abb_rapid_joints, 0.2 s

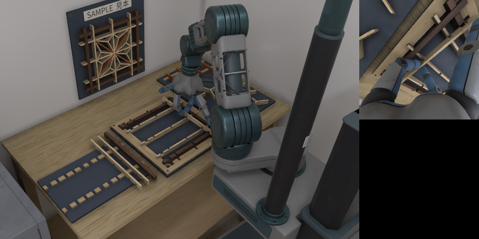R joints -65 87 25 112 -6 47 -113, 465 49 850, -3 9 -100, -10 99 10, 1, tips 0 -9 157, 129 0 133, 0 11 158, -129 0 133. Torso joints 560. Base. Camera -408 785 1759, 59 -49 -64, -60 -80 5
MoveAbsJ [-65.4,86.8,25.1,111.7,-6.3,46.7,-112.9], vmax, fine, tool0;
g_MoveTo 1.4;
Set_thumb [0.0,-9.0,157.1];
Set_index [128.9,0.0,133.2];
Set_middle [0.0,11.5,158.2];
Set_ring [-128.9,0.0,133.2];
Set_torso [560.1];
Set_base [0.0,0.0,0.0];

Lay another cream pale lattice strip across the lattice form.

MoveAbsJ [-65.3,86.8,25.8,111.8,-6.2,45.8,-113.0], vmax, fine, tool0;
g_MoveTo 0.0;
Set_thumb [0.0,-3.0,154.6];
Set_index [128.4,0.0,132.7];
Set_middle [0.0,2.6,154.1];
Set_ring [-128.4,0.0,132.7];
Set_base [0.1,0.0,0.0];
